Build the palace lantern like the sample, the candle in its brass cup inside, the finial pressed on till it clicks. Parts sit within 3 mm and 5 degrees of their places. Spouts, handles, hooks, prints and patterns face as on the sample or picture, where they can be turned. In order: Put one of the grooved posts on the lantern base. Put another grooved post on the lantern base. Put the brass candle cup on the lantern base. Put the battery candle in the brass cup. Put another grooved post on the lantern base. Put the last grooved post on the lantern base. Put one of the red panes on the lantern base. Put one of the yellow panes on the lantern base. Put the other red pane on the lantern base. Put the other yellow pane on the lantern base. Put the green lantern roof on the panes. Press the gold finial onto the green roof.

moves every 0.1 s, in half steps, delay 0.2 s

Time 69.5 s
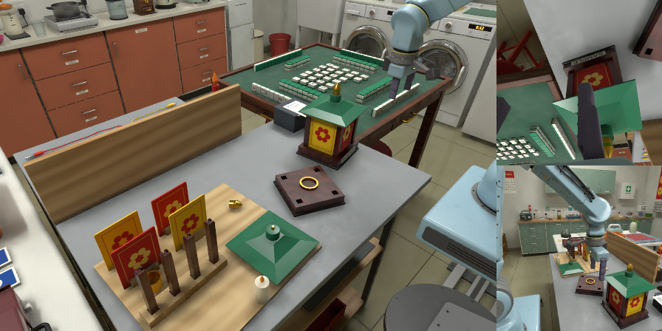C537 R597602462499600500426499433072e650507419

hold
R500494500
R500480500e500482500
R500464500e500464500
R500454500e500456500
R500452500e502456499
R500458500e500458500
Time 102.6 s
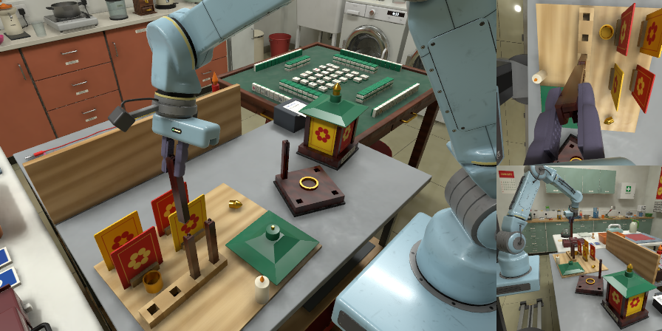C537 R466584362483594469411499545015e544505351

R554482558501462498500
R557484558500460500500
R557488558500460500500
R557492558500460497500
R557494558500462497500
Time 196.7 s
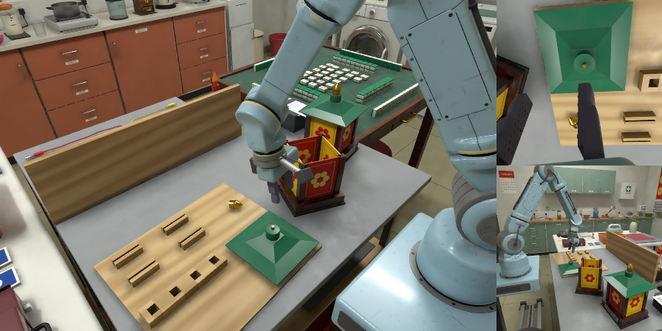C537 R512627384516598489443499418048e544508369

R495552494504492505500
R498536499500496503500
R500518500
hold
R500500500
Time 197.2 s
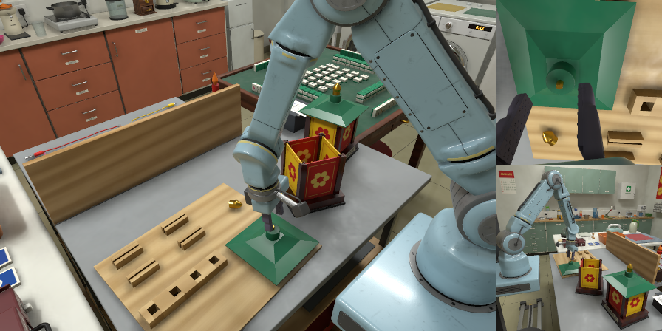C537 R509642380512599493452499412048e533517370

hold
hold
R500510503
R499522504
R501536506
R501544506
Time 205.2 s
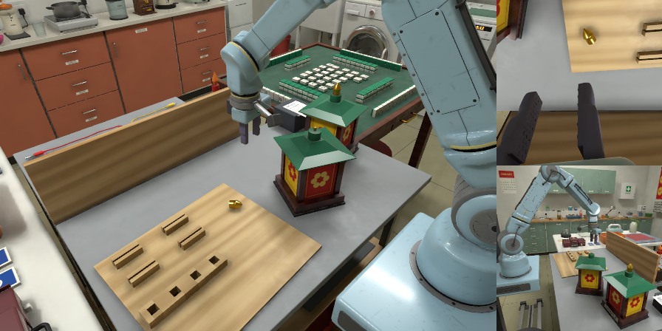C537 R496609420498600500442499418038e545510378

R480608493505474511500
R488606496505476511500
R493594500503480510500
R497576500503486507500
R500558500501490506500
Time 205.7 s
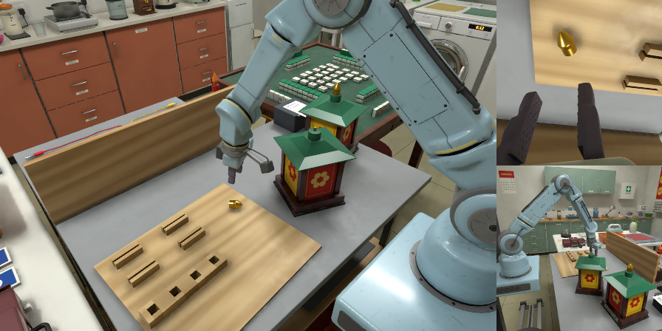C537 R486639417487599504467500406038e533524388

R500540500
R502526501502498501500
R500512500
hold
hold
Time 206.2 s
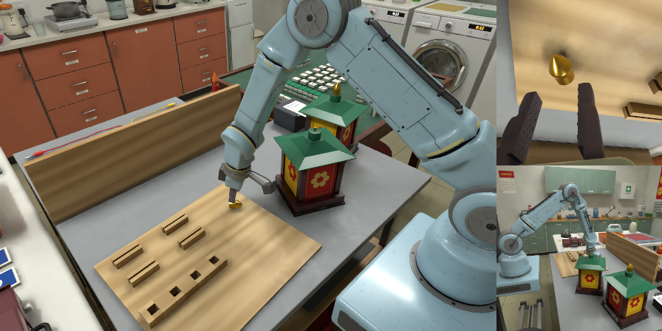C537 R486654417483598504475500403038e529533396

hold
R502508501
R502518504
R503530507
R503536507
R502530504
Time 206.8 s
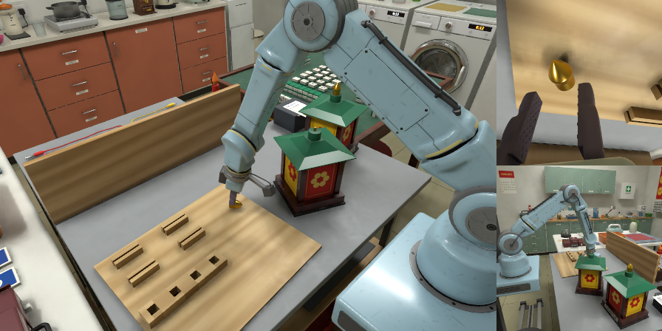C537 R486656417483598504475500403038e528534396

R502518501500500500462
R499510502
R500504503
R502502501
hold
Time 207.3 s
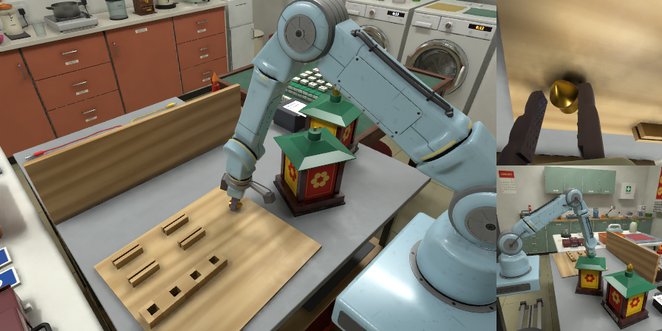C537 R486662418483598504475500403027e526539399

hold
hold
hold
R500490500
R500476500
R500454500498498496500
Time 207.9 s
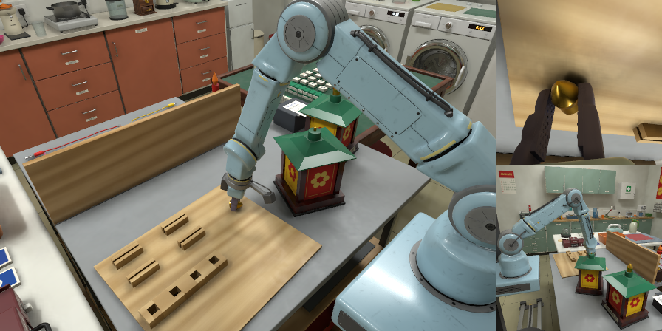C537 R486663419483598505475500403023e526539399

R503436500497494490500
R506428499495488479500
R510428500494484471500
R510430503496484468500
R513432502496484468500
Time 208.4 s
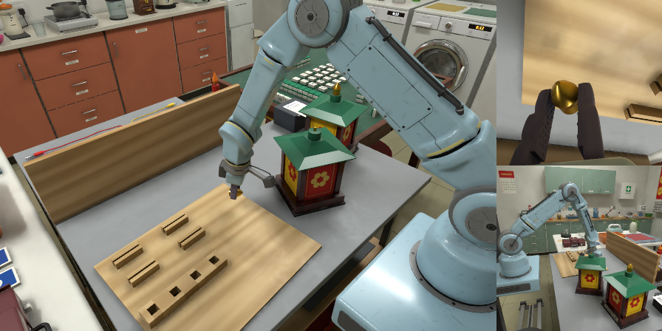C537 R487652418488599502478500403023e530531394

R516434502496482468500
R517432504497482466500
R519432504498482464500e489492470
R523434506500484466500
R529434508502484467500
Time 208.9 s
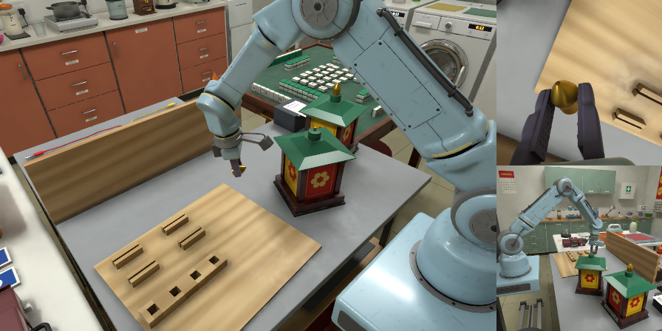C537 R491631419520598498495499400023e530526386

R532436510502482467500
R538440512502482467500
R542444513504484466500
R550450516504484466500
R556456518506482467500
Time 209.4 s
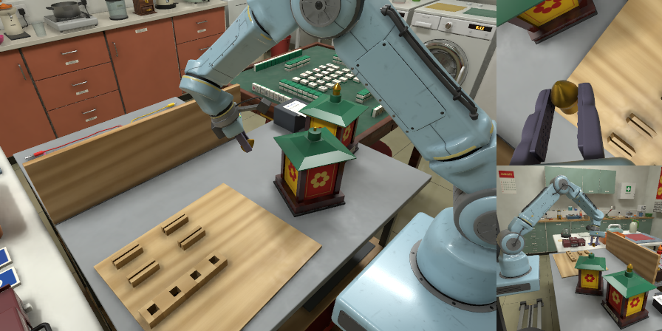C537 R498615420546589504509500400023e529523380

R562468520506482467500
R567478520509484467500
R567488523509484467500
R569492524510482468500
R568494521510482468500
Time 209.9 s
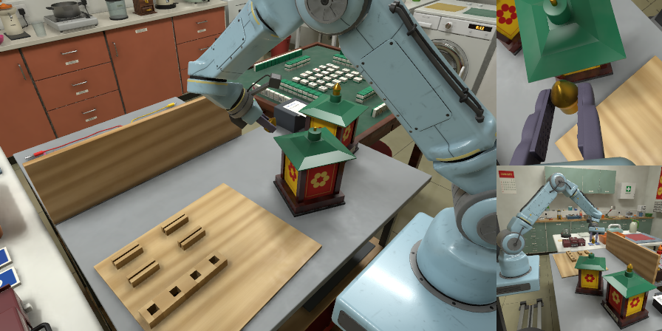C537 R515603426570569519526500403023e530520376

R567494520512482469500
R563496522514484470500
R558496522513486475500
R553502518509488480500
R548508515505492486500
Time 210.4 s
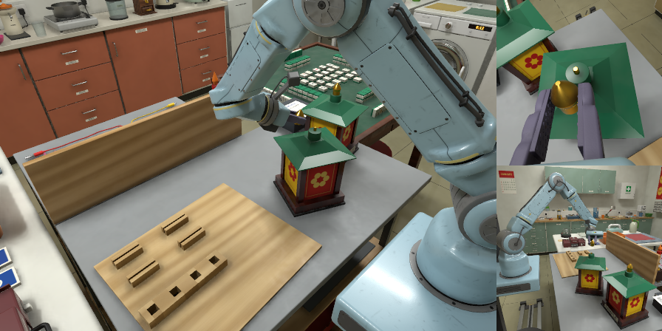C537 R531602431582546535539500408023e529520373

R532512510503496492500
R517512504
R504508501
hold
hold
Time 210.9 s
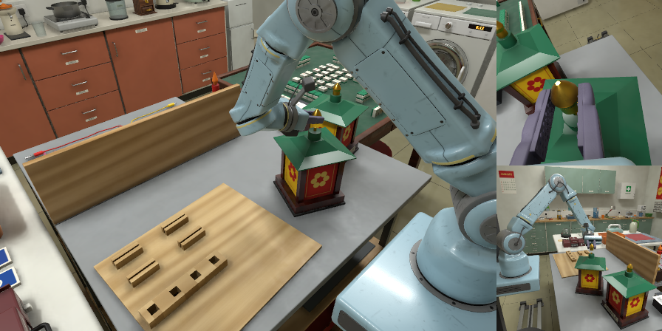C537 R544603435584531544546500411023e527522373

R500500500
hold
R500504500501500498500
R500510500504498498500
R500514500
R498514499501500498500
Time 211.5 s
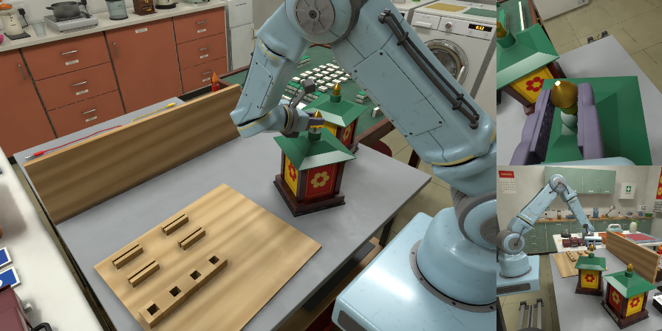C537 R544604435584531544546500411023e527523374

R500512500
R500512500
R500512500
R500512500
R500512500
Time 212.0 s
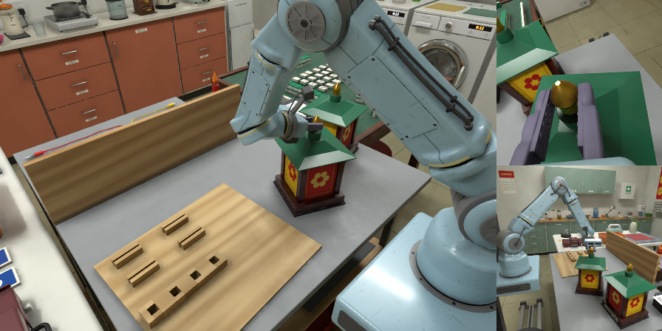C537 R544608435584529545547501412023e524525374

R500512500500500503500
hold
hold
R500512500
R500514500
R500514500494500501500
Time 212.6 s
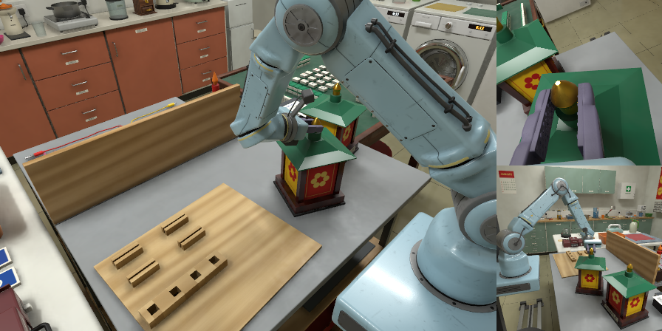C537 R544609435584529545546503411023e523527375

hold
R500512500
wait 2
R500506500
R500500500496500499500
hold
R500500500498500499500
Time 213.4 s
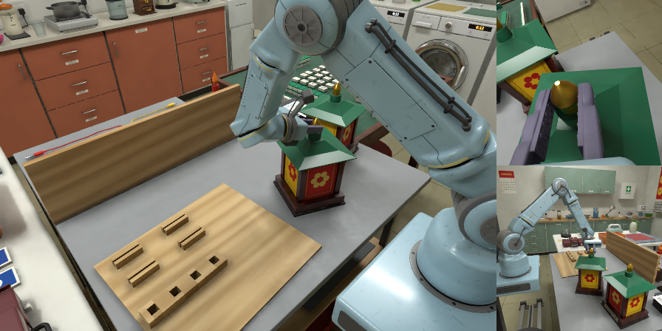C537 R543609435584529545546502411023e523527375

hold
hold
R500500500498500499526
hold
hold
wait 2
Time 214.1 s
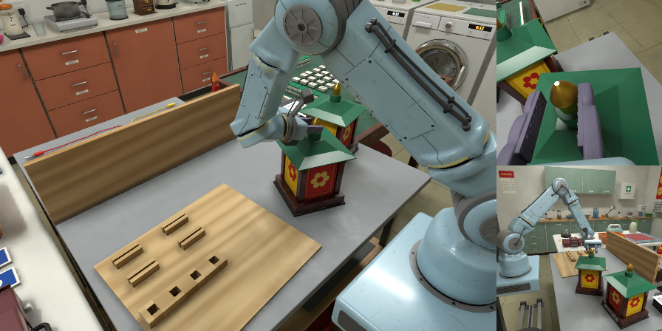C537 R543609435585529545546501411040e524527375

hold
R501498498
R503494495
R503490495
R501484496
R496472495
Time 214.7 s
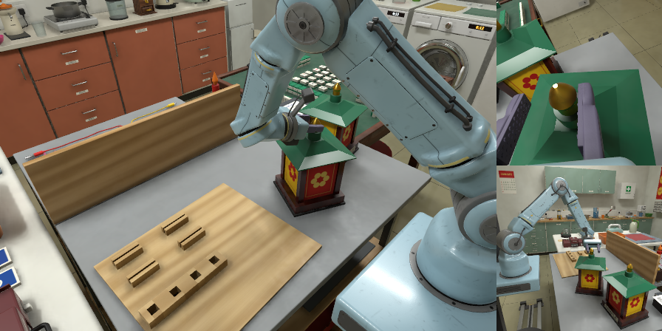C537 R544608435585529545546501411050e524526375

R491454491
R481444489
R468440482
R461448479
R461462479
